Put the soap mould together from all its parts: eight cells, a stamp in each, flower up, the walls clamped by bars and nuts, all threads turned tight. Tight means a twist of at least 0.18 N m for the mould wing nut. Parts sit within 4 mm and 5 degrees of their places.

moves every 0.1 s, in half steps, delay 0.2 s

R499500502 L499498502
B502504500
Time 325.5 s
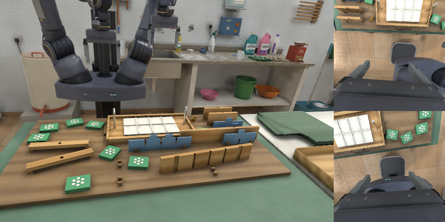C526 R439555467500600500401500485110e369472492 L499539493500600500401500485110e488477570

B506513502
B512526504
R506500499 L506502499 B517538505
B522550506
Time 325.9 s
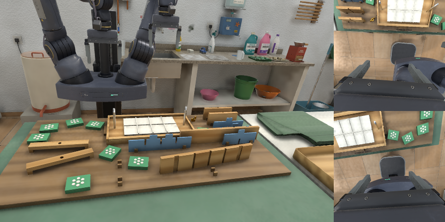C526 R442555466500600500401500484110e372472491 L502539493500600500401500484110e490477570

B524556507
B525558508
B525557508
B524554507
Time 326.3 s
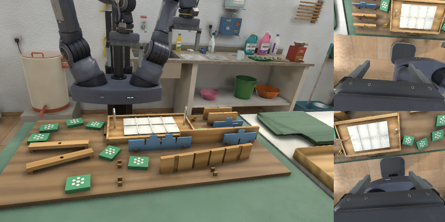C526 R469556460500600500402500482110e399472483 L529539488500600500402500482110e515477565

B520546506
B516537505
B511524504
B505511502
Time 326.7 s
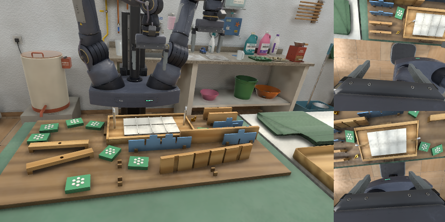C526 R490556456499600500402500481110e416472478 L549539484500600500402500481110e532477562

hold
hold
hold
hold
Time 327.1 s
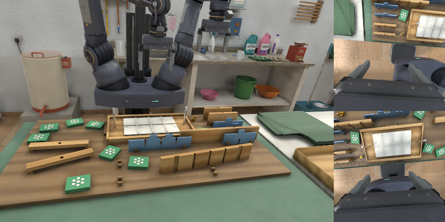C526 R494555455500600500402500480110e423471477 L553539484500600500402500480110e538477561

hold
hold
hold
R478510496500498500460 L497512488500502500460
R454522488500494500500 L495530469500504500460
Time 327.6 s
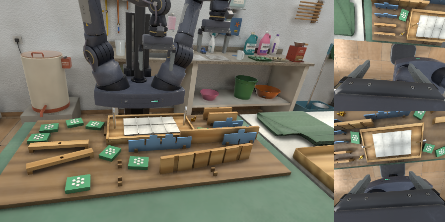C526 R494555455500600500402500480110e423472477 L553539484500600500402500480110e538477561

R422538477500490500500 L490554443500506500460
R400550471500488500500 L489570424500508500460
R386558465500486500500 L487580413500510500461
R383560466500486500500 L487586410498510499500
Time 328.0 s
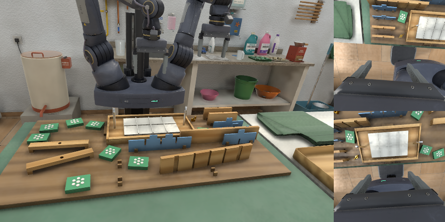C526 R486560453500600500403500476098e418471478 L553545478500600500402500483093e541475554

R385560467500486500500 L487588410498510499500
R384562469500486500500 L487588413498510499500
R385562467499486502500 L489586414497510500500
R387562468499484502500 L489586414497508500500
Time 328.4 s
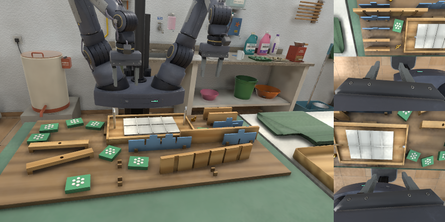C526 R463572445500600501406500467070e407472481 L550562460500600501401500489054e550472531

R385564467497484500500 L490590413497510500500
R387566468498486499500 L490592413498510499500
R390570471500486500500 L490592420498508499500
R397568471499486502500 L491590431498506499500
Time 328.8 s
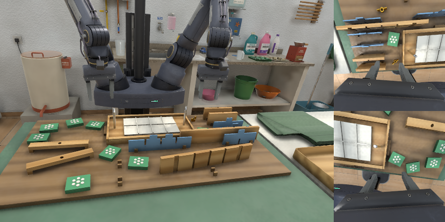C526 R439586439500600500410500457070e402473482 L548580442500600501400500496054e557477505

R421560479499490502500 L495576456497504500500
R450546487499494502500 L499556482
R479528495 L500532497
R492514497 L500516503
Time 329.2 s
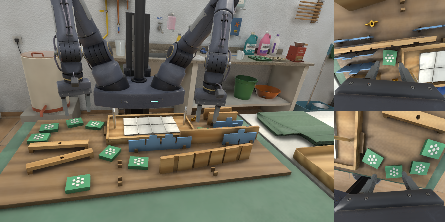C526 R419600433501600501414501449070e399477474 L546599428500600501400500501054e559487484

R500506500 L502508501
R502504501 L502504501
R502502501
hold
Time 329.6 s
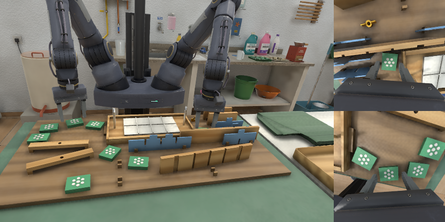C526 R416604432500600500415500448070e399478469 L546604428500600500400500501054e559489481

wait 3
R500498503 L500498503
hold
hold
R500498503 L499498502
hold
R500500503
R499508504
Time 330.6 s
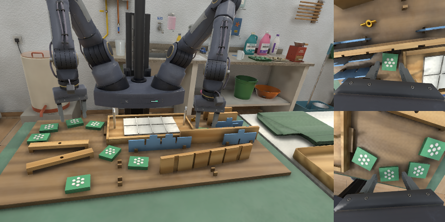C526 R416604432500600500415500448070e399478469 L546604428500600500400500501054e559489481

R498516506
R498518506
R499516504
R500510503
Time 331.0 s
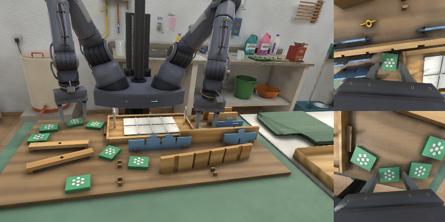C526 R416607433500600500415500448070e400479467 L546604428500600500400500501054e559489481

R502506501500500500460
R500502500500500500460
R499500502500500500460
R499500502500500500460
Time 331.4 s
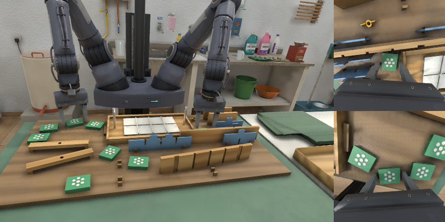C526 R416609433500600500415500448068e400480465 L546604428500600500400500501054e559489481

R500500503500500500490
R500500503500500500490
R500496503498500499490
R502476501
R506450502500496500500
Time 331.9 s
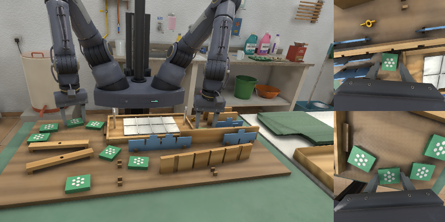C526 R416609433500600500415500448059e400480465 L546604428500600500400500501054e559489481

R529418501500482500500
R555402503500464500500
R585406506500446500500
R607424507500430500500
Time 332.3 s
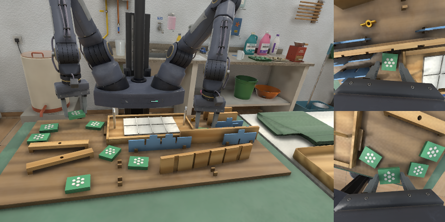C526 R420597433501600500419500441059e399476474 L546604428500600500400500501054e559489481

R622446506500420500500
R631462508500416500500
R633486509500414500500
R627508507500418500500
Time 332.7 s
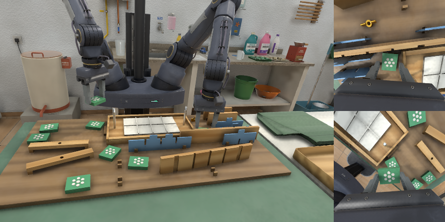C526 R442582434500600500458500409059e401474480 L546604428500600500400500501054e559489481

R612544506500428500500
R588572506500442497500
R551578505500466497500
R520566503
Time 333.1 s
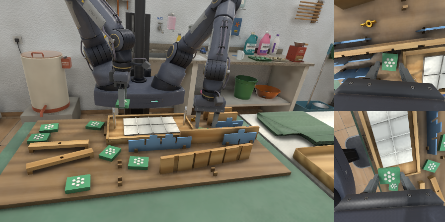C526 R468589435499600500515500401059e416479461 L546604428500600500400500501054e559489481

R502538501498498499500
R496518502
R497506500
hold
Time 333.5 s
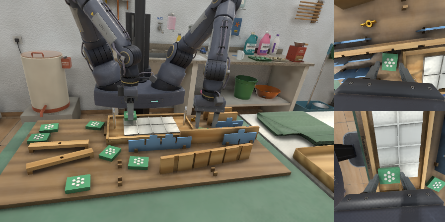C526 R471598435500600500521500402059e421482455 L546604428500600500400500501054e559489481

hold
R499498502
L499500502
R499506502 L499508502
R497514500 L497516500
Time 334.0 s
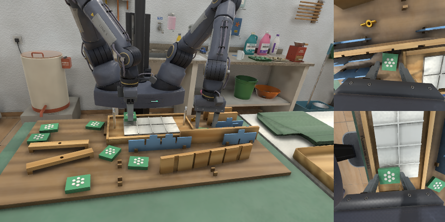C526 R471599435500600500521500402059e421483455 L546604428500600500400500501054e559489481

R497518500 L497520500
R497514500 L499518502
R498510503 L499512502
R499506502500500500510 L499506502498500499460
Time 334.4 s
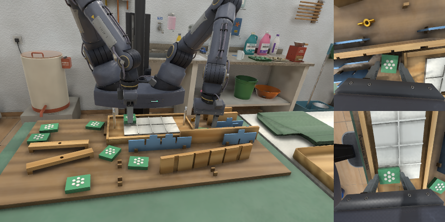C526 R471602435500600500521500402059e422484453 L546607428500600500400500501054e559490479

R499502502500500500507 L499502502498500499460
L499500502500500500460
hold
L499498502500500500490
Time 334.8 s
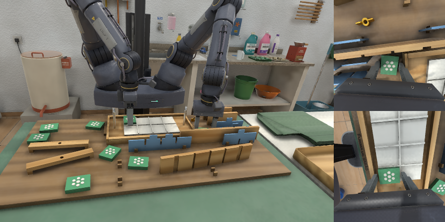C526 R471603435500600500521500402069e423484452 L546609428500600499400500501049e559491478

L499498502500500500490
R500496503 L499494502500500500490
R500478503 L499476502
R497456500 L498452503
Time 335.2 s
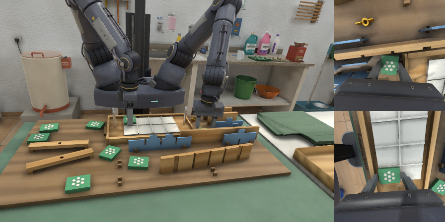C526 R471603435500600500521500402066e423484452 L546609428500600500400500501047e559491478

R483426500500504500500 L489418502500498500500
R465406497500510500492 L473394500500496500500
R433414493500518500500 L443390500500490500500
R404444489500524500500 L413410500501484498500
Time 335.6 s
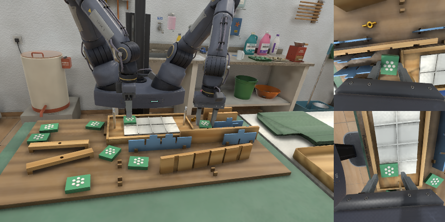C526 R469592434500600500519500402066e418481457 L545597428500600500400500500047e558487483

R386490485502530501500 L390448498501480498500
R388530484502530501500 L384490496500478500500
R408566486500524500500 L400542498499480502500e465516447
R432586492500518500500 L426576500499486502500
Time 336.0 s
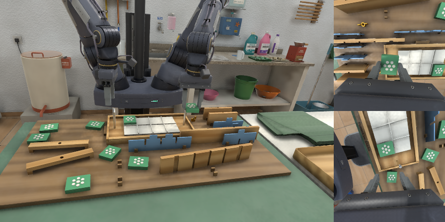C526 R450584432500600500502500400058e405476471 L527582427501600500401501489047e551480489

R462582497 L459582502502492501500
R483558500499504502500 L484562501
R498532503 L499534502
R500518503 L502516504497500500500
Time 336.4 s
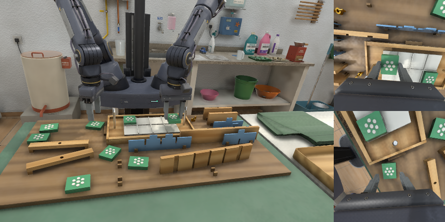C526 R438600430501600501491501400058e403479466 L513595427501600501402501480047e544484478

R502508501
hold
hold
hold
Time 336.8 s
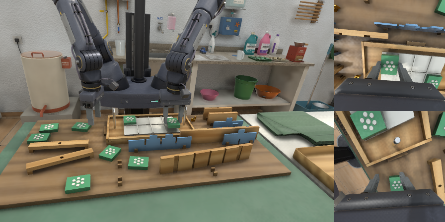C526 R437604430500600500491500400058e405481462 L513599427500600500402500479047e544486475

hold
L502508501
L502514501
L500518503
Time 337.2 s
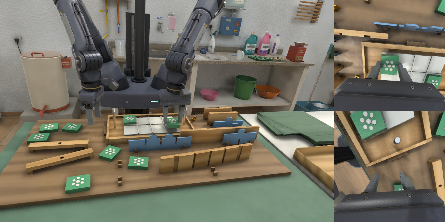C526 R437604430500600500491500400058e405481462 L514599427500600500402500480047e543486475

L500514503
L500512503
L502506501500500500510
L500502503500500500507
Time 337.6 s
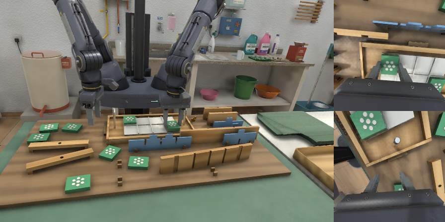C526 R437604430500600500491500400058e405481462 L514602427500600500402500480047e543487473

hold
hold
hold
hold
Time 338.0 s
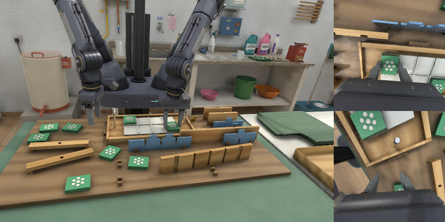C526 R437604430500600500491500400058e405481462 L514603427500600500402500479053e543488472

R496498499 L500496500
R474492491 L502476497500494500500
R449484482500498500500 L507452490500484500500
R435488477500496500500 L516432472500460500500
R438500479500496500500 L526428452500434500504
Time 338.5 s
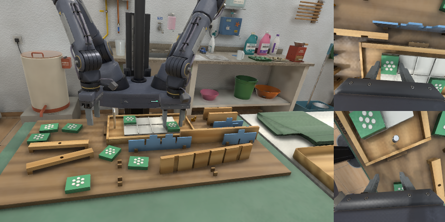C526 R436603429500600500491500400058e404481462 L514602427500600500402500478054e543487473

R461508486 L534436441500418500500
R484508495 L536446437500414500500
R500506500 L535458439500414500500
R502504501 L534466441498416499500
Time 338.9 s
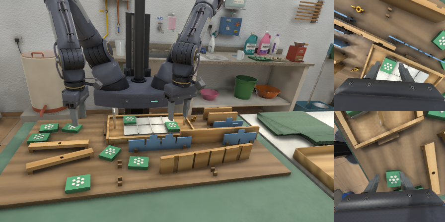C526 R424603425500600500493500400058e398481464 L518588418500600500419500442054e542484477

L534474441498416499500
L532482444500420500500
L527498457500438500500
L520510470498456499500
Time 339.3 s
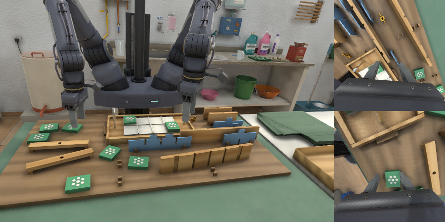C526 R424604425500600500493500400058e398482463 L526581405500600500468500405058e539486473

L511510486497478500500
hold
hold
hold
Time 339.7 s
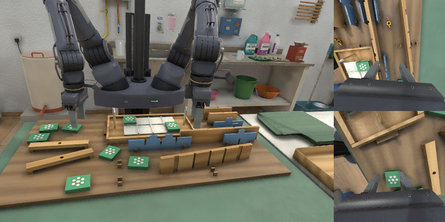C526 R424604425500600500493500400058e398482463 L530582398500600500501500400058e537489468

R488496499
R478494493
R472498491
R474504491
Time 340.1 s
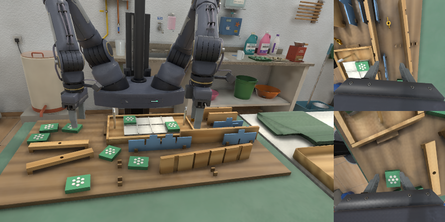C526 R423604424500600500493500400058e398482464 L530582398500600500501500400058e537489468

R482512497
R493518500
R499520502
R502518501
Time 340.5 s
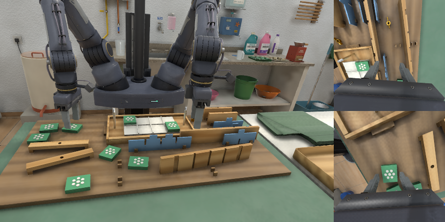C526 R418604423500600500493500400058e396483464 L530582398500600500501500400058e537489469

R502512501
R500508503500500500460
R500502503500500500460
R500500503500500500460
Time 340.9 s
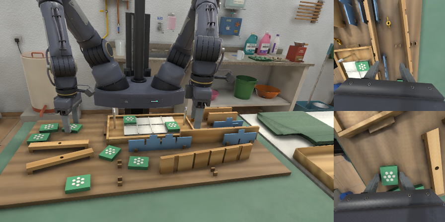C526 R418608422500600500493500400058e396484460 L530582398500600500501500400058e537489469

hold
R502498501500500500490
R500498500500500500490
R500494500500500500490
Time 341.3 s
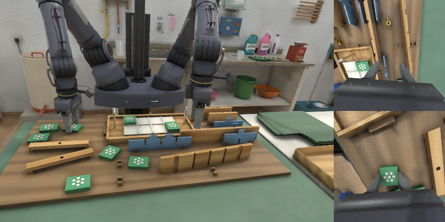C526 R418609423500600500493500400047e396485460 L530582398500600500501500400058e537489469

R500478503
R508456503497504500500
R527428500498518499500
R551408498500532500500
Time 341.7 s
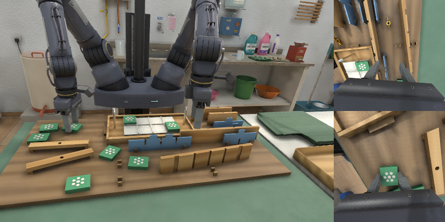C526 R418607422500600501493501400047e396484461 L530582398500600500501500400058e537489469

R577408497502550501500
R595418496500562500500
R609434494501570498500
R614448495501574498500
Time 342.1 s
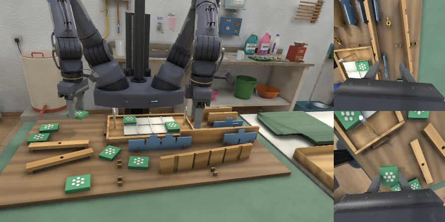C526 R427591422500600500472500404047e399478471 L530582398500600500501500400058e537489468

R618464495501576498500
R621478495500580500500
R615504496500578500500
R608528495500572500500
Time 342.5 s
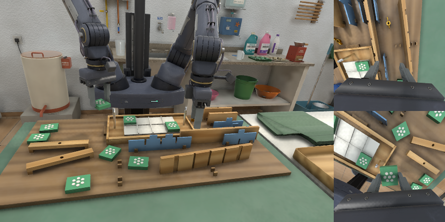C526 R450580420500600500428500430047e408476469 L530582398500600500501500400058e537489468

R582560496498556499500
R551580498498534499500
R522576501500516497500
R504558501
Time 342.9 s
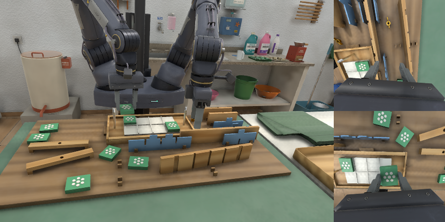C526 R472585419499600500404499472047e424479460 L530582398500600500501500400058e537489469

R497534500
R496516502
R499504502
hold
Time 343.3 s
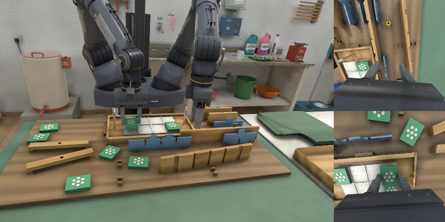C526 R475598419500600500402500479047e431484453 L530582398500600500501500400058e537489469

hold
hold
R498506503
R498514503
R498518503
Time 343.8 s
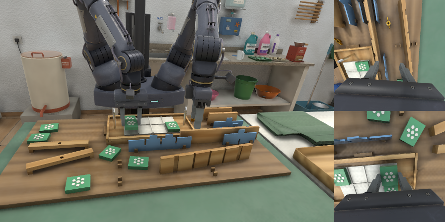C526 R475599419500600500402500479047e431484453 L530582398500600500501500400058e537489469

R499516502
R499510502
R500506500500500500510
R500502500500500500507
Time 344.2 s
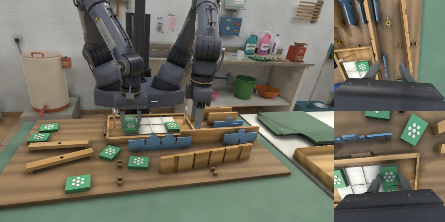C526 R474602419500600500402500479047e432486452 L530582398500600500501500400058e537489469

hold
hold
hold
hold
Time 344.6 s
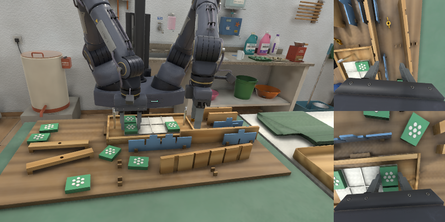C526 R474603419500600501402500479055e433486451 L530582398500600500501500400058e537489469

R499494502
R497476498
R494458485
R480444453
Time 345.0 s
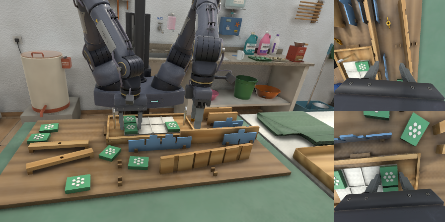C526 R474603419500600501402500479054e432485452 L530582398500600500501500400058e537489469

R468442419500498500516
R457458393500496500500
R453478383500496500500
R449496377499496502500
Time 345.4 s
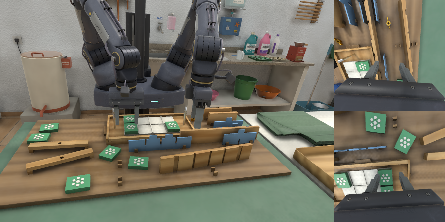C526 R471593410500600500402500479054e427485452 L530582398500600500501500400058e537489469

R452508380499496502500
R452516380497496500500
R453524383498496499500
R454530384
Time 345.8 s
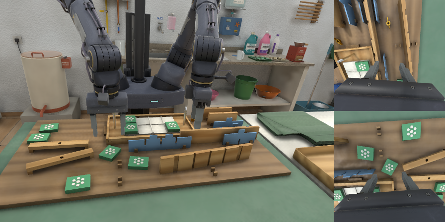C526 R461591385500600501403500476070e425493442 L530582398500600500501500400058e537489469

R457538393499496502500
R466540418
R481536448
R494524478
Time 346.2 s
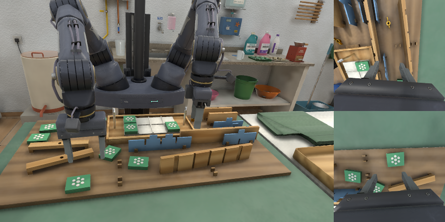C526 R451597361500600501404500473070e425511430 L530582398500600500501500400058e537489469

R499514494
R500506500
R500504503
hold
